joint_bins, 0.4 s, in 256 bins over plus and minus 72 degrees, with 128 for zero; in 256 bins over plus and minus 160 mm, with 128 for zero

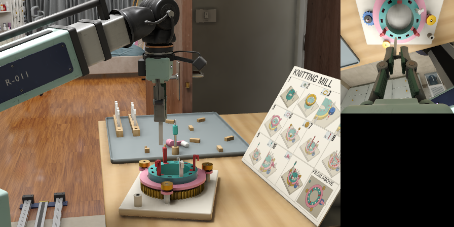R joints 12 106 40 40 0 -106 44, 559 -103 197, 0 0 -100, -82 -57 0, 12. Torso joints 666. Base. Camera -260 -863 479, 72 64 -24, 66 -75 -1

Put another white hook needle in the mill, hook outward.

137 121 120 120 129 135 121 0 128 128 128 128
